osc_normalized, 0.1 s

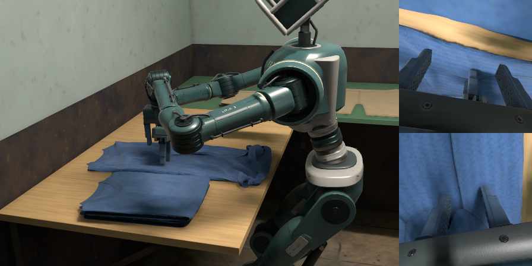R 497 25 825, 1 20 -98, -4 98 20, 42. L 452 144 938, 1 -10 -100, 100 5 1, 89. Base. Camera -69 1571 1489, 26 -91 -33, -96 -26 -3

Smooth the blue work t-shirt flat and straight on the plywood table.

[0.000, 0.000, -0.003, 0.000, 0.000, 0.000, 0.29, 0.000, 0.000, 0.000, 0.000, 0.000, 0.000, -0.62, 0.000, 0.000, 0.000]
